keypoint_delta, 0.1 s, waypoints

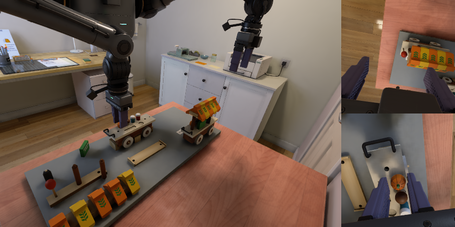R -156 372 539, 0 100 0, -74 0 67, 31. L 287 155 673, 0 100 0, -67 0 -74, 94. Base. Camera 486, 5 51 86, 100 -9 0

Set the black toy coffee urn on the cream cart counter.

R490478480504501497497501505 L500500500 B500500500
